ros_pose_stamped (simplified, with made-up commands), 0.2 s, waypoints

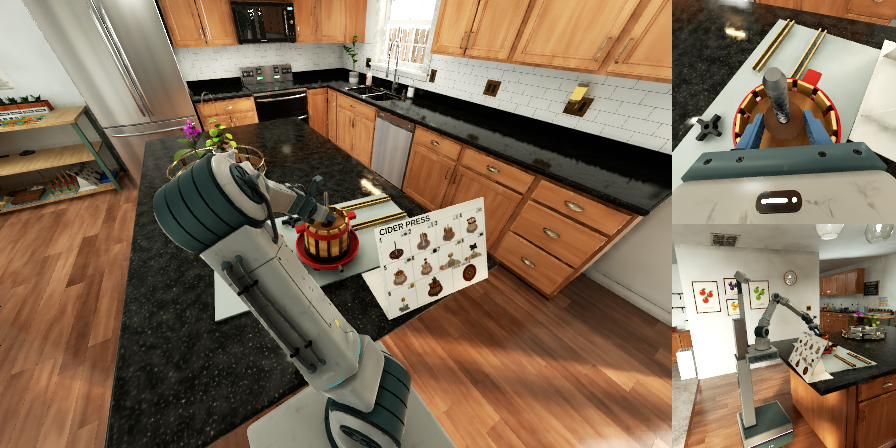R 573 -196 194, 29 -64 -71, -91 -41 -1, 55. Base. Head -31 41. Camera -4 107 718, 65 -39 -66, -51 -86 0
pose: {position: {x: 0.5735, y: -0.1965, z: 0.1938}, orientation: {x: 0.775, y: -0.504, z: 0.321, w: 0.205}}
gripper: {position: 0.0553}
base: {forward: 0.0000, left: 0.0000, turn_left: 0.000}
head: {pan: -0.539, tilt: 0.715}

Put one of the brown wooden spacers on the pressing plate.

pose: {position: {x: 0.5736, y: -0.1961, z: 0.1938}, orientation: {x: 0.775, y: -0.504, z: 0.321, w: 0.204}}
gripper: {position: 0.0677}
